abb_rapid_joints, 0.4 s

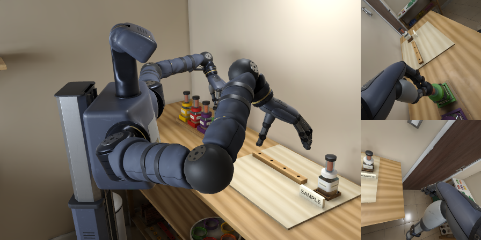R joints 110 45 -76 116 -100 97 -111, 486 -149 389, 0 0 -100, 100 0 0, 96, tips 15 -12 123, 21 106 124, 4 106 125, -13 107 122, -28 104 102. L joints 94 101 -93 64 126 -91 -91, 309 664 196, 0 0 -100, -59 81 0, 0, tips 15 -40 123, 24 -54 125, 6 -54 125, -10 -40 66, -21 -39 59. Torso joints 672. Base. Camera 323 -1098 857, -10 92 -39, 99 9 -5
T_ROB_R: MoveAbsJ [109.8,45.1,-75.9,116.5,-100.0,96.9,-110.7], vmax, fine, tool0;
T_ROB_R: g_MoveTo 96.0;
T_ROB_R: Set_thumb [14.9,-12.0,123.1];
T_ROB_R: Set_index [21.1,105.6,124.2];
T_ROB_R: Set_middle [4.0,106.3,125.3];
T_ROB_R: Set_ring [-12.5,106.7,121.6];
T_ROB_R: Set_little [-28.1,104.4,102.2];
T_ROB_L: MoveAbsJ [94.1,101.3,-92.9,63.9,125.8,-91.2,-90.7], vmax, fine, tool0;
T_ROB_L: g_MoveTo 0.0;
T_ROB_L: Set_thumb [15.5,-40.2,123.2];
T_ROB_L: Set_index [23.6,-53.9,124.8];
T_ROB_L: Set_middle [6.0,-54.3,124.7];
T_ROB_L: Set_ring [-9.9,-39.9,65.6];
T_ROB_L: Set_little [-21.3,-39.2,59.0];
Set_torso [671.7];
Set_base [0.0,0.0,0.0];

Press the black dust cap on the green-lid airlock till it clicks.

T_ROB_R: MoveAbsJ [109.8,44.6,-76.0,116.1,-100.2,97.0,-110.6], vmax, fine, tool0;
T_ROB_L: MoveAbsJ [93.4,100.8,-95.0,63.0,127.3,-89.6,-92.4], vmax, fine, tool0;
T_ROB_L: g_MoveTo 3.9;
T_ROB_L: Set_thumb [15.4,-37.5,124.5];
T_ROB_L: Set_index [23.8,-56.3,125.5];
T_ROB_L: Set_middle [6.0,-56.6,125.4];
T_ROB_L: Set_little [-20.7,-39.2,59.4];
Set_base [-0.1,0.0,0.0];
